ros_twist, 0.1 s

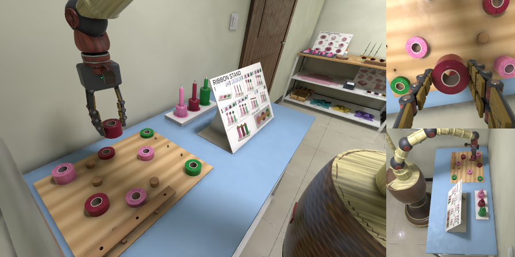R 749 156 952, 0 1 -100, 25 97 1, 56. Base. Camera 288 416 1262, 44 -70 -55, -83 -56 5

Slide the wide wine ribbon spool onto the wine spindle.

twist: {linear: {x: 0.004, y: -0.233, z: 0.042}, angular: {x: 0.00, y: 0.00, z: 0.00}}
gripper: {position: 0.046}
cmd_vel: {linear: {x: 0.000, y: 0.000}, angular: {z: 0.00}}
